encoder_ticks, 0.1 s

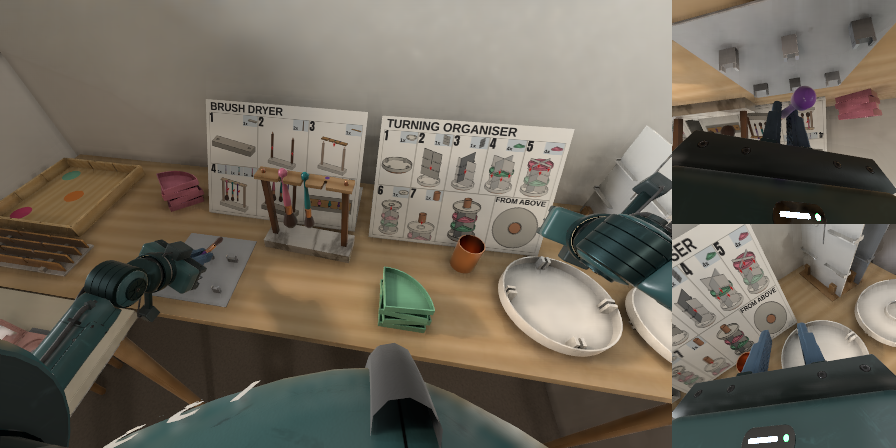R joints 35 58 -44 124 13 -85 -105, 513 -329 212, 75 -33 -57, -41 -91 -2, 37. L joints -17 34 9 114 32 -47 -17, 454 372 63, 77 -5 -63, 29 92 28, 9. Torso joints 426. Base. Head 10 46. Camera 109 13 575, 69 12 -72, 17 -99 0
2442,2706,1549,3459,2194,1080,848,37,1854,2437,2146,3343,2417,1517,1854,9,426,0,0,2048,2157,2569

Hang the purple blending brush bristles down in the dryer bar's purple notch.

2442,2706,1549,3459,2194,1080,848,37,1854,2482,2113,3348,2421,1536,1799,0,426,0,0,2048,2155,2568
